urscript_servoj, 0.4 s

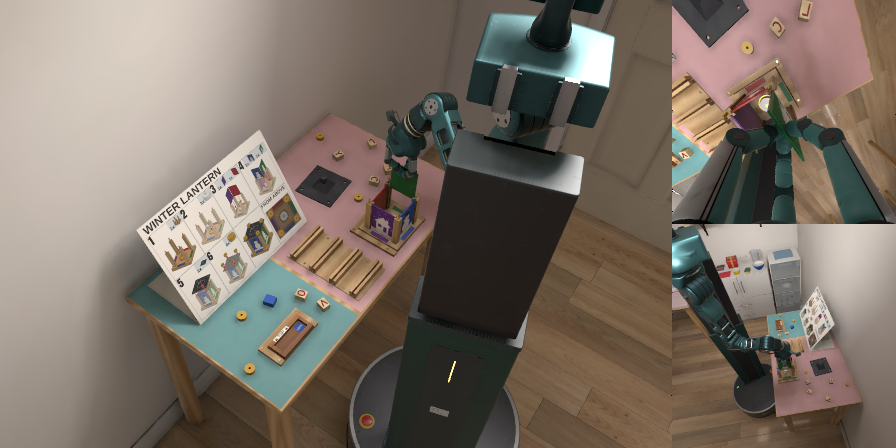R joints -39 1 120 32 -97 128, 295 241 195, 5 -3 -100, 20 -98 4, 0, tips 0 -7 151, 9 5 152, -6 3 151. Torso joints 812. Base. Camera -913 44 1469, 60 19 -78, 31 -95 1
servoj([-0.6826, 0.0104, 2.0916, 0.5641, -1.7013, 2.2299])
rq_move(255)
set_thumb([0.000, -0.007, 0.151])
set_index([0.009, 0.005, 0.152])
set_middle([-0.006, 0.003, 0.151])
set_torso([0.812])
set_base([0.000, 0.000, 0.0000])

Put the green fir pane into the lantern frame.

servoj([-0.6835, -0.0315, 1.9566, 0.5586, -1.5513, 2.1367])
rq_move(242)
set_thumb([0.000, 0.007, 0.142])
set_index([-0.012, -0.007, 0.138])
set_middle([0.013, -0.007, 0.138])
set_base([0.000, 0.000, 0.0002])
